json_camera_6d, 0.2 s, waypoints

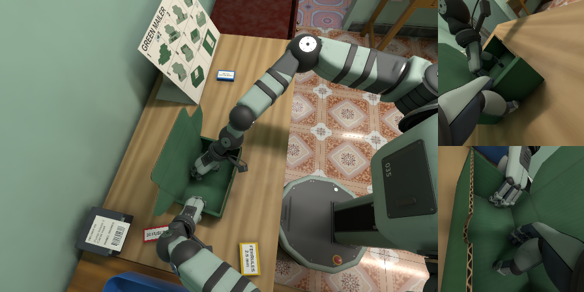R -37 96 721, 7 40 91, -91 40 -11, 49, tips 14 8 104, 17 70 105, 3 69 105, -11 71 103. L -61 215 670, 8 40 91, -23 90 -37, 4, tips 13 -38 103, 18 -53 105, 4 -55 105, -11 -57 102. Base. Camera 1510, -7 -40 -92
{"right": {"position": [-0.037, 0.096, 0.721], "rotation": [0.408, 0.824, -0.393, -0.910, 0.400, -0.108], "gripper": 0.049, "thumb": [0.014, 0.008, 0.104], "index": [0.017, 0.070, 0.105], "middle": [0.003, 0.069, 0.105], "ring": [-0.011, 0.071, 0.103]}, "left": {"position": [-0.061, 0.215, 0.670], "rotation": [0.970, 0.182, -0.162, -0.231, 0.898, -0.373], "gripper": 0.004, "thumb": [0.013, -0.038, 0.103], "index": [0.018, -0.053, 0.105], "middle": [0.004, -0.055, 0.105], "ring": [-0.011, -0.057, 0.102]}, "base": [0.000, 0.000, 0.000]}

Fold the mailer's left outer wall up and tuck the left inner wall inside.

{"right": {"position": [-0.035, 0.096, 0.725], "rotation": [0.409, 0.823, -0.393, -0.910, 0.401, -0.108], "gripper": 0.048, "thumb": [0.013, 0.010, 0.105], "index": [0.017, 0.070, 0.105], "middle": [0.003, 0.070, 0.105], "ring": [-0.011, 0.072, 0.103]}, "left": {"position": [-0.060, 0.215, 0.669], "rotation": [0.971, 0.176, -0.162, -0.226, 0.900, -0.374], "gripper": 0.000, "thumb": [0.018, -0.062, 0.090], "index": [0.017, -0.041, 0.100], "middle": [0.004, -0.047, 0.102], "ring": [-0.010, -0.053, 0.101]}, "base": [0.004, 0.002, 0.000]}
